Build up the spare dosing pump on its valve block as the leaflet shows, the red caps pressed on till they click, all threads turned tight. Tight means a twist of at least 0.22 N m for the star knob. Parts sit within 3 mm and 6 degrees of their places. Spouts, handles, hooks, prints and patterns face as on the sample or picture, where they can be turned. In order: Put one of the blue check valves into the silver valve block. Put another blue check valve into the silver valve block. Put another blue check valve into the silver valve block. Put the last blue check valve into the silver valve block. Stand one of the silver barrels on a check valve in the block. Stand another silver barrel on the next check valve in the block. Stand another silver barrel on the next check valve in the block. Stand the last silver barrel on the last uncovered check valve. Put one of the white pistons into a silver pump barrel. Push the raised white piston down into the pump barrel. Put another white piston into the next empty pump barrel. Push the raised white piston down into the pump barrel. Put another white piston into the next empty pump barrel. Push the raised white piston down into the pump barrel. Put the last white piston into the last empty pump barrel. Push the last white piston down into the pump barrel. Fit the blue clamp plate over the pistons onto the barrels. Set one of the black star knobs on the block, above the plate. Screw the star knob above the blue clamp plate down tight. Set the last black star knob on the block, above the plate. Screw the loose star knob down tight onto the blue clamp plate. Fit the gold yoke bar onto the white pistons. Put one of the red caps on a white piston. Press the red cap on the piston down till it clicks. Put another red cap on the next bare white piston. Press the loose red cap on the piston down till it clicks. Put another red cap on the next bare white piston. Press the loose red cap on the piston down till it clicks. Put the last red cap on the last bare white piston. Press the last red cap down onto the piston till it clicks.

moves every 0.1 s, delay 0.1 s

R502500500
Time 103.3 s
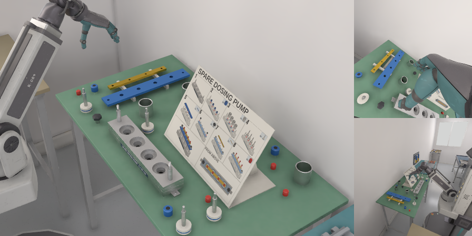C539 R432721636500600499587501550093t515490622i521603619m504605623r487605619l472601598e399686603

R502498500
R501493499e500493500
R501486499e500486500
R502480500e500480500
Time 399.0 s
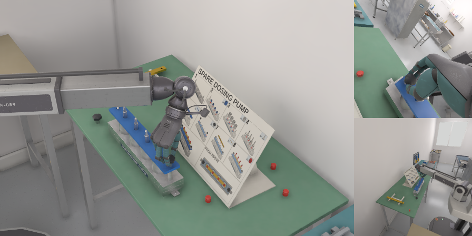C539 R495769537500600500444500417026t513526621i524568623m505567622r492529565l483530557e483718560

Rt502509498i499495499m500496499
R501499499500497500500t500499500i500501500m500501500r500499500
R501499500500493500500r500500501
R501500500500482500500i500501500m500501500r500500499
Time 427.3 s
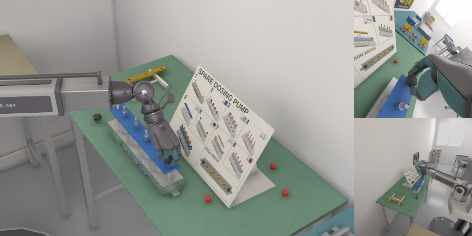C539 R496770536501600500547500412023t503528620i525564622m508568623r492529569l484530560e454719558

R499499500500526501500t524526490i496489497m497484494r500499496l500501499
R500499501500517501500t522520493i496490497m500490496r500500496
Rt520514496i496492498m499493497l500501499
Rt517510498i498494499m500498499r500500497l500501499
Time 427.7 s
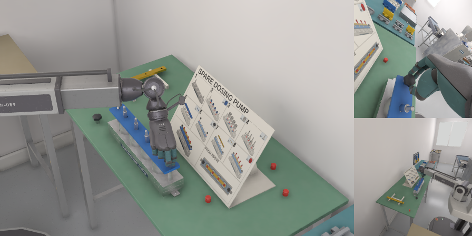C539 R495770536501600500525499403021t505529620i524567623m506564622r492528566l484530557e459719560

Rt516508498i498494499r500500497
R504499502501499500500t512507499r500500498
R504500502501493500500t504503500i500497500m500499500r500500501l500500501
R504500502500487500500t500500499i501500500
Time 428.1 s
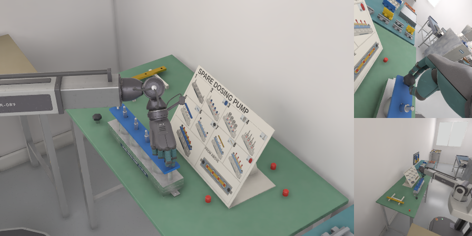C539 R495770536500600500526500404023t504529621i524568623m506565622r492528565l483531556e459719560

R503499503500490500500t500500499m500501500
Rt501500500i500501500
R503500502t501499500m500501499
Rt501497500i499502499m500502499
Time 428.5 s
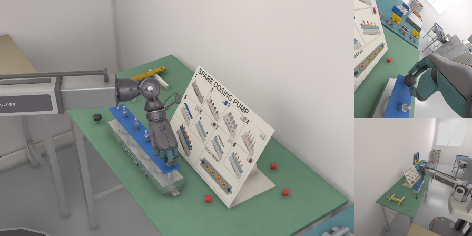C539 R495770536500600500536500407027t503527620i524570623m505568622r492528566l483531557e457719559

R502496501t505492501i500506500m500506500r500500503l500500502
R501491501t510488501i500510499m501512500r500500505l500499506
R500487501t509488501i500512500m501513501r499502508l499501507
R500485500t506490501i500511500m501511501r499502507l499501507
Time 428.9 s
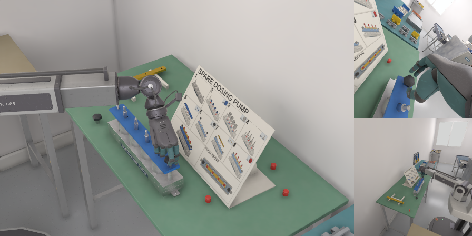C539 R496767536500600500537500407044t510518621i524577623m506576622r492528570l483530561e457717559

R501487500t503495501l500501504
R501491500i500502500m500502500r500502504l500501506
Ri500499500l500501505
R501499501500499500500
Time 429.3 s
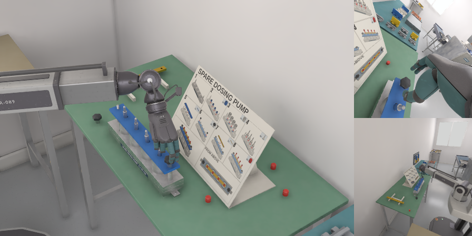C539 R496762536500600500537500407059t515511622i524585623m506584623r491531577l482532568e457712559

hold
R500500500
hold
hold
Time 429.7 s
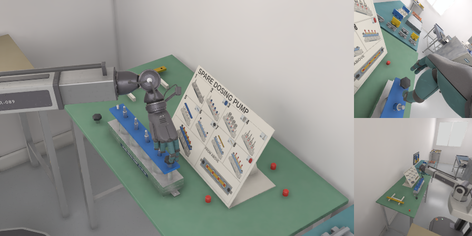C539 R496762536500600500538500407058t515511622i524584623m506584623r492532578l482532570e457712559

R501500500l500500501
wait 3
B495500500
B483499500
R499499499 B470499500
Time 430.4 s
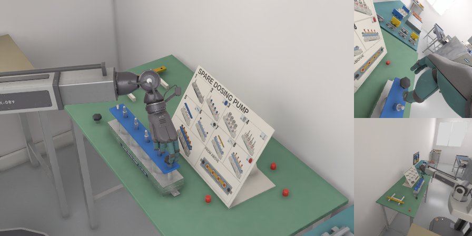C539 R494762535500600500538500407058t515511622i524584623m506584623r492532578l482532570e454712557

B464499500
B469499500
B483499500
hold
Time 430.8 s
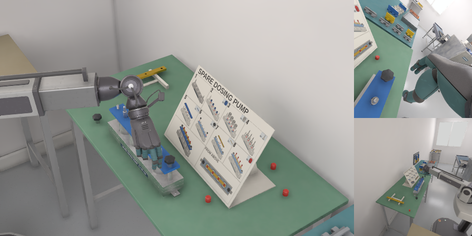C539 R482761527501600500538500407058t515511622i524584623m506584623r492532578l482532570e444712551

hold
hold
hold
hold
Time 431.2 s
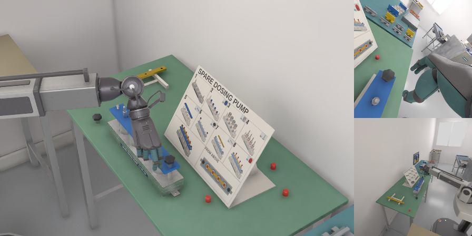C539 R483762528500600500538500407058t515511622i524584623m506584623r492532578l482532570e444712551

hold
hold
R503496501500498500500
R504491503500495500500
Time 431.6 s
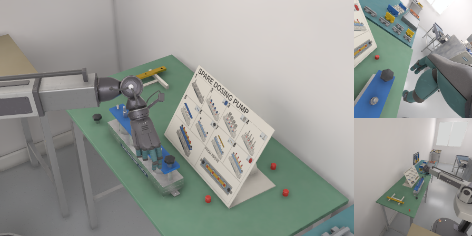C539 R483761528501600500539500408058t515511622i524584623m506584623r492532578l482532570e444712551

R502489508500491500500
R499489515500488500500
R495491523500485500500
R493494528500483500500
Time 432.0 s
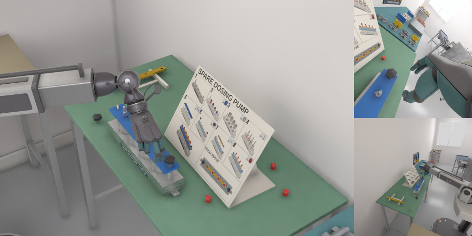C539 R483757534500600500554500416058t515511622i524584623m506584623r492532578l482532570e440708553

R491496531500481500500
R490498531500481500500
R490500532500481500500
R489501532500481500500
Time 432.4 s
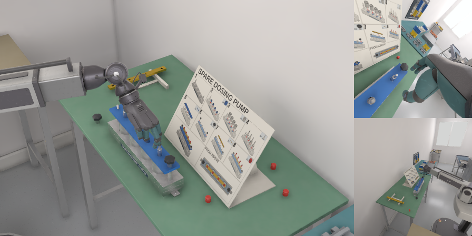C539 R478756547500600500575500434058t515511622i524584623m506584623r492532578l482532570e430707559

R488500532501481500500
R488500531501481500500
R488500532501481500500
R487500532500481500500
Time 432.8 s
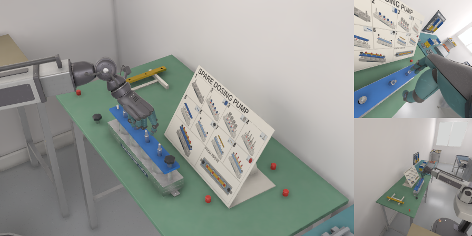C539 R473756561500600500591500459058t515511622i524584623m506584623r492532578l482532570e422707564

R486500531500481500500
R486501531501481500500
R485501531501481500500
R484501531500481501500
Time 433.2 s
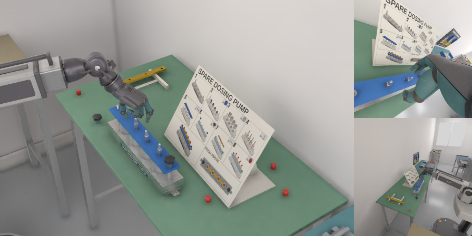C539 R466756575501600500599499486058t515511622i524584623m506584623r492532578l482532570e414708569

R483500531500481501500
R483500531501481500500
R483500531501481500500
R482501531501481501500
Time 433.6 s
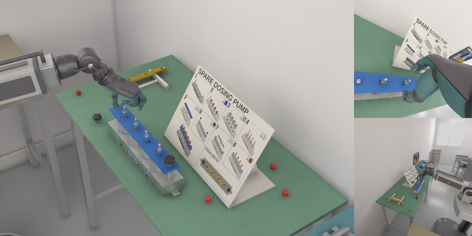C539 R459755589501600500599499515058t515511622i524584623m506584623r492532578l482532570e408708573

R481501530501481501500
R481500530501481500500
R480500530500481500500
R479500529500481501500
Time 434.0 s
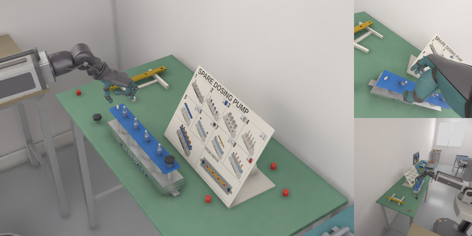C539 R450756602501600500590499543058t515511622i524584623m506584623r492532578l482532570e403708577

R479501529501481501500
R479501529501481501500
R478503528500481501500
R478507527500481501500
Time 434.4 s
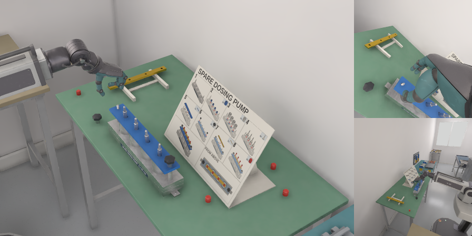C539 R441756613500600500577500564058t515511622i524584623m506584623r492532578l482532570e400708581

R479513524501481501500
R480518522501481501500
R483523517500481501500
R485529511500481501500
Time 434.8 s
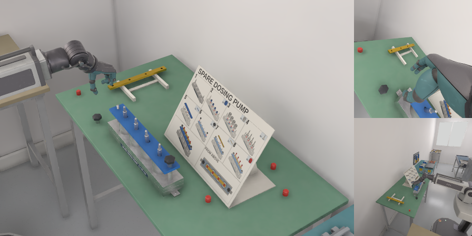C539 R431763624500600500553500585058t515511622i524584623m506584623r492532578l482532570e398714587

R488532505501481500500
R491533500501482500500
R493532497500483501500
R493529496500485501500
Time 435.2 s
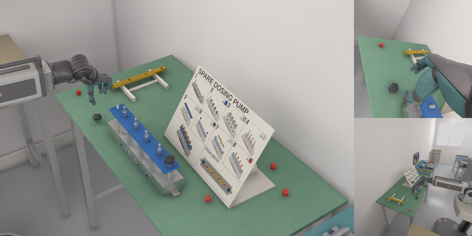C539 R426777625500600500528500596058t515511622i524584623m506584623r492532578l482532570e400725586

R494524496500488500500
R496520496500492500500
R498516498500496501500
R500513499
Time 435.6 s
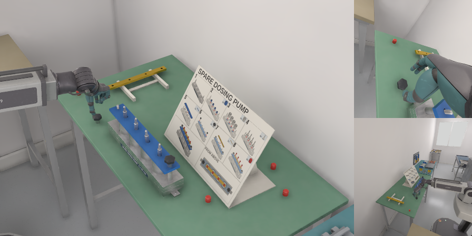C539 R423786624500600501515499599058t515511622i524584623m506584623r492532578l482532570e401732584

hold
R501502500
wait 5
R502500500
hold
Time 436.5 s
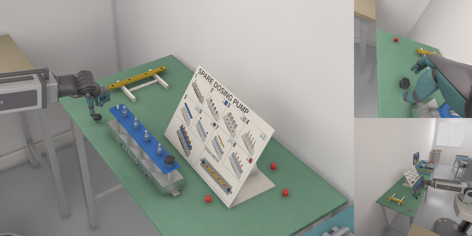C539 R423788624499600500515500599058t515511622i524584623m506584623r492532578l482532570e402734585

hold
hold
R500504499t500504500i500496500m500497500
R499508499t500507500i500493500m500493500
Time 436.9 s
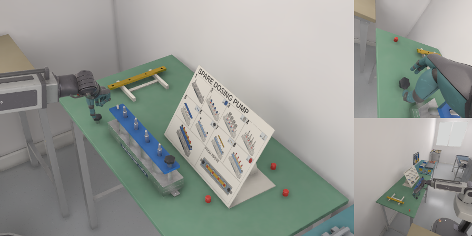C539 R424789624499600500515500599057t515511622i524584623m506583623r492532578l482532570e402734585

R500511499t500510500i500490500m500490500
R500513499t500509500i500489500m500489500
R500512499t500507500i500489500m500489500
R501510500i500494500m500495500
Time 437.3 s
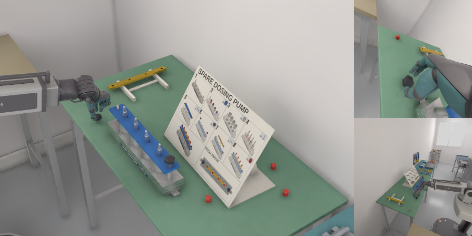C539 R423794623499600501515500599034t515522622i524571623m506571623r492532578l482532570e401738584

R501507500t500504500i500494500m500495500
R501505500t500504498i499496499m500497499
Rt502518494i498490498m500490497r500499496l501500498
Rt504531487i497484495m499485493l502499496
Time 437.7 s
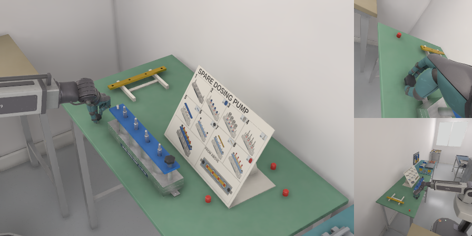C539 R423796623499600501515500599028t515524622i524567623m506567623r492531578l482532570e402740584

Rt504534485i498482495m499483493r500499496
Rt504535485i498480494m499481492r500499496l502499496
Rt504534485m500482493r500499496l501499496
Rr500499496l501499496
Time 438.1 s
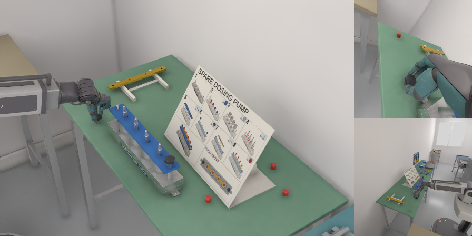C539 R423796623499600501515500599026t515525621i525566623m505566622r492530573l483531564e402740584

R501500500r500499496l501499496
R501495500t504533486m500483493r500499496l501500497
R501489500499499500500t504531487i496482495m500484493r500499496l501500497
R501484500500495500500t504529488i496483495r500499496
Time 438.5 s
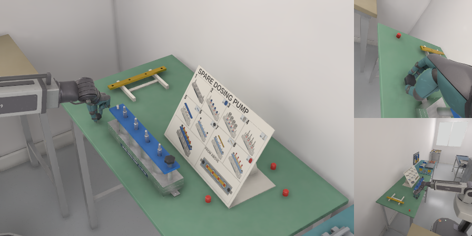C539 R423794623499600500515500599026t515525622i525566623m506566623r492529569l484530560e402739584

R501482500500491500500t503528489i497484496m499485494r500499496l500501498
R502481499500487500500t503527490i498485496m499486494r500500496
R503479498500484500500t503526490l500501499
R504478498500483500500t503524491i497486496m500487495
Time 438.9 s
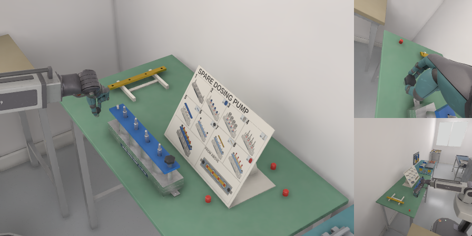C539 R424785623500600500496500600026t515525622i524566623m506566623r492528565l483531557e406731585

R506478498500482500500r499500497
R508479497500482501500t503523492m500488495
R509480496500482501500t503526490i498485496m500486494
R511481495500482500500t503529489i498483496m500485494
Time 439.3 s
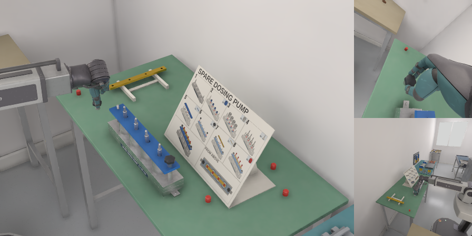C539 R426776622500600500469500595026t515525621i524566623m506566622r492528564l483531557e416724586

R512482494500482500500t503530488i498483495
R514483493500482501500t503531487i497482495m499484493
R516485493500482501500t503530488i497483495
R517486492500482501500t504529489m499485494
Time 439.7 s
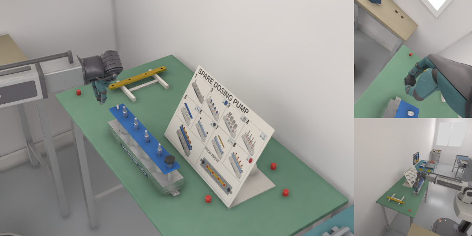C539 R432768619500600501444499583026t514525621i524566623m506566623r492528564l483531557e428718588

R518488491499483500500t504528489i498484495
R518489491499483500500t504528490i498484496
R518489492500483500500t503527490i498485496m500486494
R517490492500484501500
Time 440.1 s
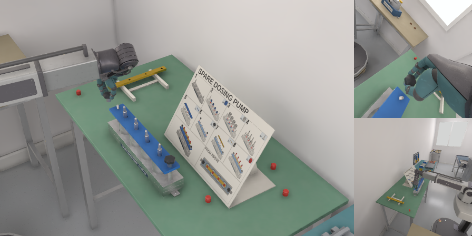C539 R438764616499600500427499568026t515525621i524566623m505566622r492528564l483531557e437714590

R515492493499486501500t503526491m500487495
R512494494499488500500
R510496495500491500500
R508499496500495500500t503526491i498486496
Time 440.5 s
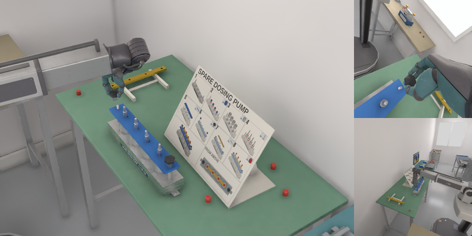C539 R445760613499600500414499551026t515524622i524565623m506566622r492528564l483531557e448711593

R507502497t503525491m500488495
R504502498t503526491
Rt503527490i497485496m500487495
Rt504529489i497484496m500486494
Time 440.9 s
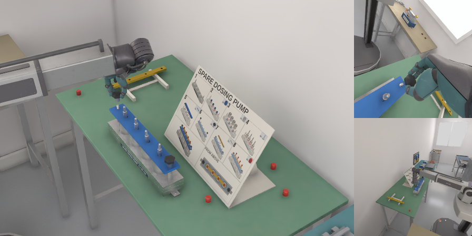C539 R446761612499600500413499550026t515524622i525565623m506566622r492528564l483531557e449711593

Rt504530488m500485494
R501501500t504530489i497484495
R500505500t504528489m499486494
R499508500t503527491i497485496
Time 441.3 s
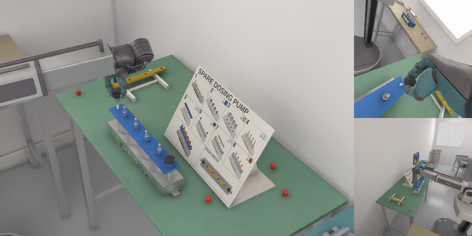C539 R446761612499600500413499550026t515524622i524565623m507566623r492528564l483531557e449711593

R500509500t503526491i498486496m499487495
R501509500t504528490i498485496m500486495
R501507500
R500505500
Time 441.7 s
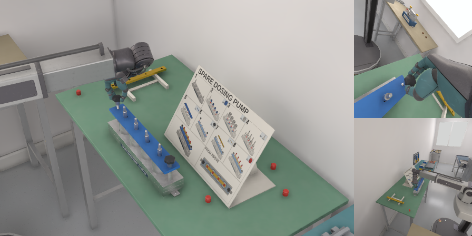C539 R446765612499600500413499550026t515524622i524565623m506566623r492528564l483531557e449715593

R500503499t503527490m499487494
R501503499t503526491i497486496
Rt503525491
Rt503526491m500488495
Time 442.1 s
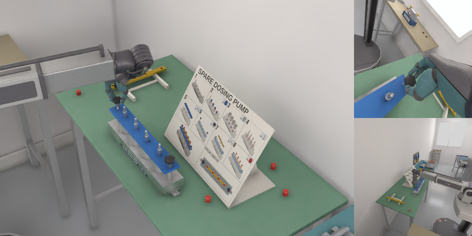C539 R446767612499600500413499550026t515524622i524565623m505565622r492528564l483531557e449716593

Rt503527490i498485496
Rt503529489m500487494
Ri498484495
R500502500
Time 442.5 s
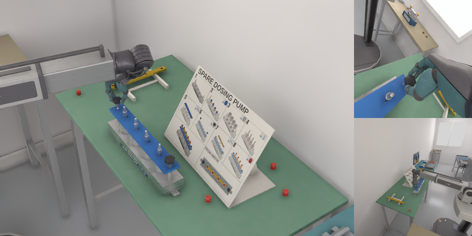C539 R446767612499600500413499550026t515524622i524565623m505565622r492528564l483531557e449716593

R500504500
R501505500t503530488i497483495m500486494
R501505500500501499500t503532487m500485494
R501503500500505499500t503533487i497482495
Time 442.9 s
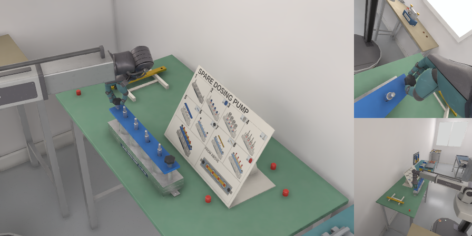C539 R446768612499600500414500550026t515524622i523565623m505565622r492528564l483531557e449718593

R501502501500512499500
R501502501500522500500
R502502501500531500500t503531488i498483495
R502502501500541500500t503529489i498484495m500486494
